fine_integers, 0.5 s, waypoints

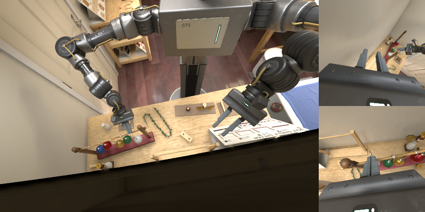R 540 -357 302, 61 25 -75, 38 -93 0, 1. L 574 57 610, 58 -58 -58, -70 -71 0, 26. Base. Camera 700 -60 1104, -36 -16 -92, -9 99 -14
54000,-35653,30249,-27597,-5391,-10485,109,57432,5735,60963,23252,-9575,12033,2555,0,0,0

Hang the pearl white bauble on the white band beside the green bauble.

52455,-36324,27493,-27592,-5399,-10503,9,57405,5764,60975,23251,-9571,12039,2555,7,0,3
